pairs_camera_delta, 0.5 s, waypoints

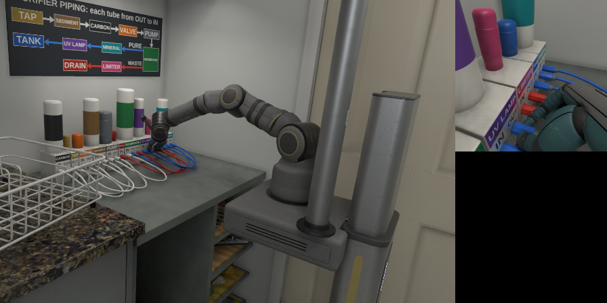R -315 -5 1451, -67 60 44, 53 -3 85, 1, tips 12 31 102, 13 51 104, 5 38 53. Base. Camera 447, 9 -96 -26

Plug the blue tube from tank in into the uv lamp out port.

position x=-14 y=-3 z=-1 rotation rx=+0.0 ry=-1.2 rz=+0.9 grip=-1 thumb thumb_x=+5 thumb_y=+26 thumb_z=-14 index index_x=+6 index_y=-29 index_z=-16 middle middle_x=+0 middle_y=+0 middle_z=+0 | base forward=+0 left=+0 turn_left=+0.0
